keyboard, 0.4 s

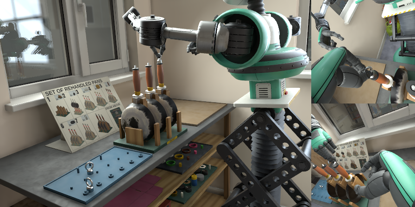R 186 107 1472, -50 47 -72, -82 0 57, 21, tips 14 22 125, 15 72 126, 6 43 74, -10 40 66, -22 39 59. L 7 112 1362, 5 100 1, -98 5 -18, 0, tips 25 -44 123, 19 -52 126, 6 -43 120, -10 -43 56, -22 -42 51. Base. Camera 490, -1 25 97, 100 6 0

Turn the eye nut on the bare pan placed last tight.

L> s1 e2 index -1 1 -1 middle 0 1 0
